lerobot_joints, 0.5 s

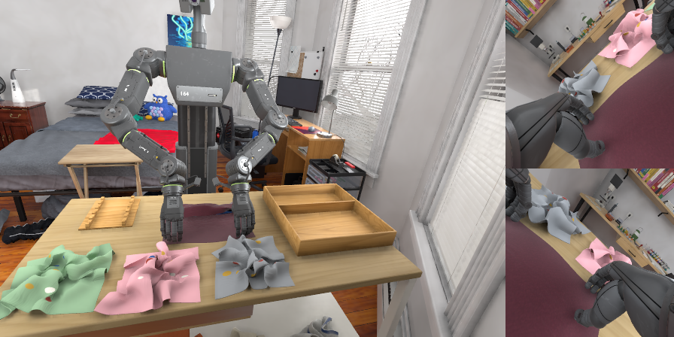R joints 48 20 -76 66 19 -50 64, 605 -92 13, 2 0 -100, 100 1 2, 36, tips 13 15 104, 18 63 106, 4 63 106, -10 64 102, -23 66 92. L joints 49 20 -77 65 19 -50 64, 607 93 13, 2 0 -100, -100 0 -2, 36, tips 12 -15 105, 18 -63 105, 3 -64 105, -10 -65 102, -23 -66 92. Torso joints 821. Base. Camera 1273 -71 499, -89 26 -37, 25 96 8
{"right_j1.pos": 48.3, "right_j2.pos": 19.9, "right_j3.pos": -76.0, "right_j4.pos": 66.0, "right_j5.pos": 19.0, "right_j6.pos": -50.1, "right_j7.pos": 64.0, "right_grip.pos": 44, "right_thumb_x.pos": 12.5, "right_thumb_y.pos": 15.1, "right_thumb_z.pos": 104.4, "right_index_x.pos": 17.7, "right_index_y.pos": 63.4, "right_index_z.pos": 105.8, "right_middle_x.pos": 3.7, "right_middle_y.pos": 63.4, "right_middle_z.pos": 105.5, "right_ring_x.pos": -10.5, "right_ring_y.pos": 64.0, "right_ring_z.pos": 102.3, "right_little_x.pos": -22.8, "right_little_y.pos": 66.0, "right_little_z.pos": 91.6, "left_j1.pos": 49.1, "left_j2.pos": 19.7, "left_j3.pos": -77.0, "left_j4.pos": 65.1, "left_j5.pos": 19.5, "left_j6.pos": -50.0, "left_j7.pos": 64.3, "left_grip.pos": 44, "left_thumb_x.pos": 12.3, "left_thumb_y.pos": -15.4, "left_thumb_z.pos": 104.6, "left_index_x.pos": 17.5, "left_index_y.pos": -63.3, "left_index_z.pos": 105.1, "left_middle_x.pos": 3.3, "left_middle_y.pos": -64.0, "left_middle_z.pos": 105.1, "left_ring_x.pos": -10.5, "left_ring_y.pos": -64.5, "left_ring_z.pos": 102.3, "left_little_x.pos": -23.4, "left_little_y.pos": -65.6, "left_little_z.pos": 91.6, "t1.pos": 821.4, "forward.pos": 0.0, "left.pos": 0.0, "turn_left.pos": 0.0}

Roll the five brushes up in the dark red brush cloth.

{"right_j1.pos": 48.9, "right_j2.pos": 19.0, "right_j3.pos": -76.0, "right_j4.pos": 63.9, "right_j5.pos": 22.1, "right_j6.pos": -50.5, "right_j7.pos": 61.5, "right_grip.pos": 23, "right_thumb_x.pos": 12.6, "right_thumb_y.pos": 22.5, "right_thumb_z.pos": 104.5, "right_index_x.pos": 17.7, "right_index_y.pos": 51.9, "right_index_z.pos": 105.6, "right_middle_x.pos": 3.7, "right_middle_y.pos": 53.2, "right_middle_z.pos": 105.3, "right_ring_x.pos": -10.4, "right_ring_y.pos": 54.1, "right_ring_z.pos": 102.3, "right_little_x.pos": -22.8, "right_little_y.pos": 56.2, "right_little_z.pos": 91.6, "left_j1.pos": 49.8, "left_j2.pos": 18.9, "left_j3.pos": -77.0, "left_j4.pos": 63.2, "left_j5.pos": 22.6, "left_j6.pos": -50.2, "left_j7.pos": 61.8, "left_grip.pos": 25, "left_thumb_x.pos": 12.6, "left_thumb_y.pos": -22.0, "left_thumb_z.pos": 104.7, "left_index_x.pos": 17.5, "left_index_y.pos": -55.6, "left_index_z.pos": 105.0, "left_middle_x.pos": 3.3, "left_middle_y.pos": -55.1, "left_middle_z.pos": 105.1, "left_ring_x.pos": -10.5, "left_ring_y.pos": -54.7, "left_ring_z.pos": 102.3, "left_little_x.pos": -23.5, "left_little_y.pos": -55.1, "left_little_z.pos": 91.6, "t1.pos": 820.8, "forward.pos": -0.1, "left.pos": 0.0, "turn_left.pos": 0.0}
